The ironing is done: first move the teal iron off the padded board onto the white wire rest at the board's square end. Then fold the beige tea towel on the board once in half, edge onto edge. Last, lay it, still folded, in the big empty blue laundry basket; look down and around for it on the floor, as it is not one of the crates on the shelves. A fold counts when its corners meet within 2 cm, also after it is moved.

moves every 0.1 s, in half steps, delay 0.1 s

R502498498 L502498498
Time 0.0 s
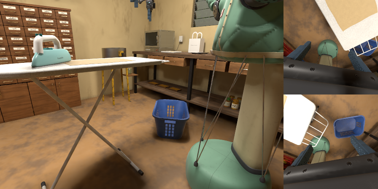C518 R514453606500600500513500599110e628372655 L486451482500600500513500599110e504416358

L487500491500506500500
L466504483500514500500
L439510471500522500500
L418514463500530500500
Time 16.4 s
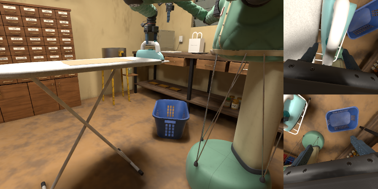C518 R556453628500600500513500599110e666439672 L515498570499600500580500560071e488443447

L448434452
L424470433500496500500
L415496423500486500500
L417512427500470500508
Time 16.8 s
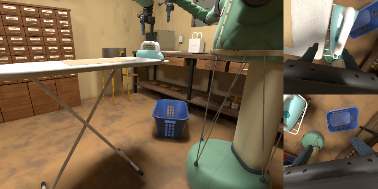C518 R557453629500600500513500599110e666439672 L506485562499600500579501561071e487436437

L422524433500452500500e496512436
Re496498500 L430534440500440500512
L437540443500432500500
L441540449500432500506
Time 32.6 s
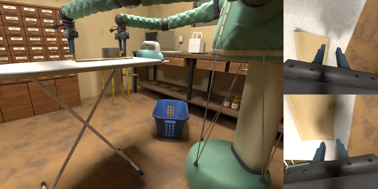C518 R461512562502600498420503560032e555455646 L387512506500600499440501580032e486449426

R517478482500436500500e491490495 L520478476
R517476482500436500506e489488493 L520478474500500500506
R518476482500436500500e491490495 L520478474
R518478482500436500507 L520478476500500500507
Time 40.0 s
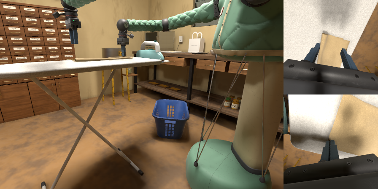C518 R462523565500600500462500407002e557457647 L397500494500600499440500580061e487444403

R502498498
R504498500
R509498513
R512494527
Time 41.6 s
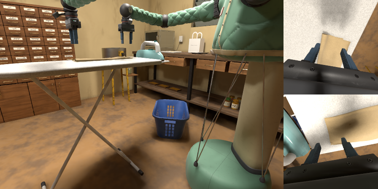C518 R469500553499600500420500440060e554449647 L397500493500600499440500580061e487444403

L500500500502500500491
L491514515502498500500
L479532534500496500479
L467548553500496500500
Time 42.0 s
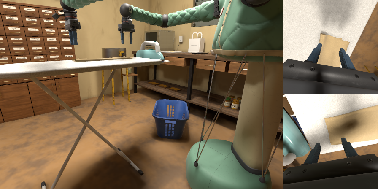C518 R469500553499600500420500440060e554449647 L395502495500600500439500579042e487445405

L459554560500496500489
L461556560502496500500
L467554553502496502500
L477546534
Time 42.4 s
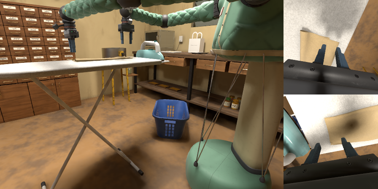C518 R469500554499600500420500440060e554449647 L387514508501600501437500577029e486451426

L490540519500498502500
L497536506
R502498496 L502532500500500502497
L504520498
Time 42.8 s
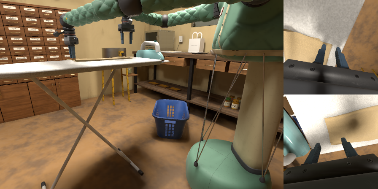C518 R469500553499600500420500440060e554449647 L384523512500600501436500577029e488456438

L504506498
hold
L504498498500500500489
R502496498
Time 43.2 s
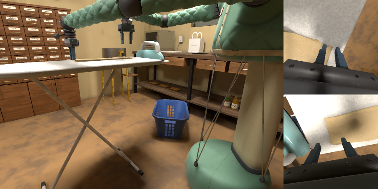C518 R469500553499600500420500440060e554449646 L384525513500600501436500577016e488457439

L504496498500500500485
hold
R502498498
L504496496
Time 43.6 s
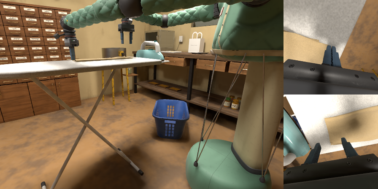C518 R469500553499600500420500440060e554449646 L384525513500600500436500577002e488457440

hold
hold
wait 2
L509478491500498500500e503488510
L515458483500496500500
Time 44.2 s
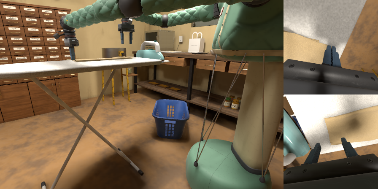C518 R469500553499600500420500440060e554449646 L384525512500600500436500577002e488457439

L517448470502494500500
L525458464502492500500
L528472455500492500500
L526486457500492500500
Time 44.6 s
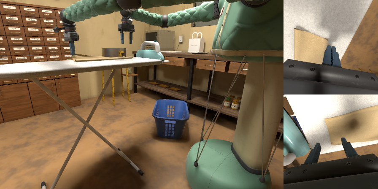C518 R469500553499600500420500440060e554449646 L388516506500600501432499574002e486452427

L510510477
L494532499
L487544513500498500500
R502498500 L487540511
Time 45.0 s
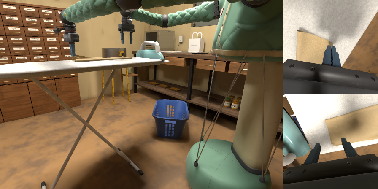C518 R469500554499600500420500440060e554449647 L389520504500600501430500572002e486454421

L492522505
R504496496 L500504498500500500500
hold
hold
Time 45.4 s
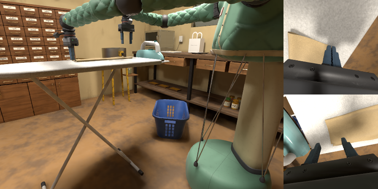C518 R469500553499600500420500440060e554449647 L387524504500600500430500571002e487457426

L502498500
hold
L504498498
hold
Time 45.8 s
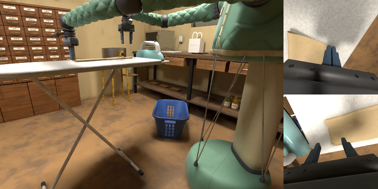C518 R469500554499600500420500440060e554449647 L387524505500600500430500571002e487457426

L506498495
L508498495500500500511
L508498495
L506496495
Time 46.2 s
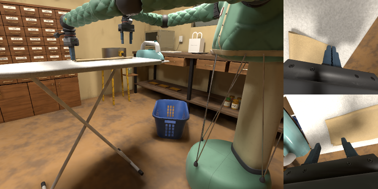C518 R469500553499600500420500440060e554449647 L387524504500600500430500571002e487457425

hold
R502498498
L504482498
L504458498502500500516e499482516
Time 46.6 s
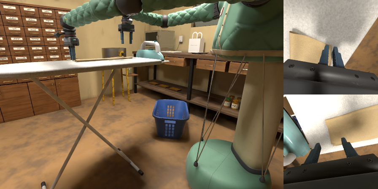C518 R469500553499600500420500440060e554449647 L388524504500600500430500571013e487457425

L509438489500504500500e500470500
L520430476500508502520e496470474
L531430465500512500500
L538430456500514500511
